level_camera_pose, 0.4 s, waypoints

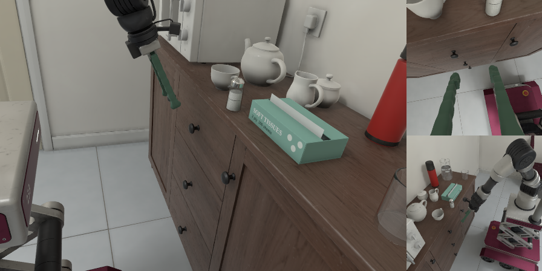R -52 304 720, 40 90 16, 37 0 -93, 67. Camera 1117, 6 50 87, 99 -12 0
R487576430540590516537500407067

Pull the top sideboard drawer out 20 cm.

R485592448545587518537500407067
